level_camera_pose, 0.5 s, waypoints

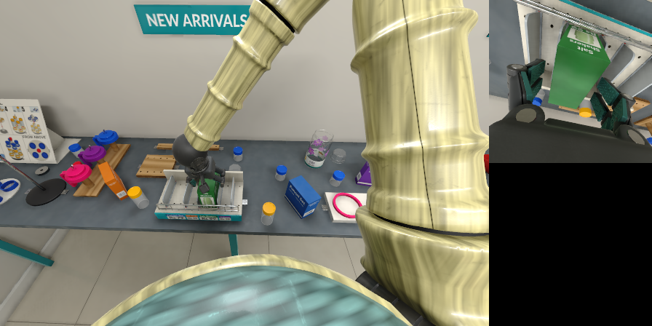R -132 540 419, 2 95 32, -100 1 3, 90. Base. Camera 682, 0 73 68, 100 0 0
R467635355502595532400501503090 B500500500

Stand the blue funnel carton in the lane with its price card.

R473624354501595530400501501090
